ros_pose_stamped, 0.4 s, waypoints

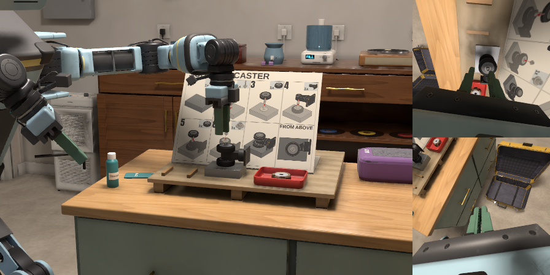R 514 -38 871, 41 49 -77, 76 -65 0, 4. L 525 477 833, 1 -1 -100, -13 99 -1, 30. Base. Camera 1309 -791 1154, -54 81 -23, 84 55 -1
right_pose: {position: {x: 0.5144, y: -0.0384, z: 0.8710}, orientation: {x: -0.854, y: -0.396, z: -0.306, w: 0.143}}
right_gripper: {position: 0.0043}
left_pose: {position: {x: 0.5250, y: 0.4772, z: 0.8327}, orientation: {x: -0.063, y: 0.998, z: -0.003, w: 0.006}}
left_gripper: {position: 0.0303}
base: {forward: 0.0000, left: 0.0000, turn_left: 0.000}

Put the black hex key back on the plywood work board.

right_pose: {position: {x: 0.5146, y: -0.0382, z: 0.8725}, orientation: {x: -0.853, y: -0.396, z: -0.307, w: 0.143}}
right_gripper: {position: 0.0001}
left_pose: {position: {x: 0.5267, y: 0.4044, z: 0.8352}, orientation: {x: -0.395, y: 0.919, z: -0.005, w: -0.001}}
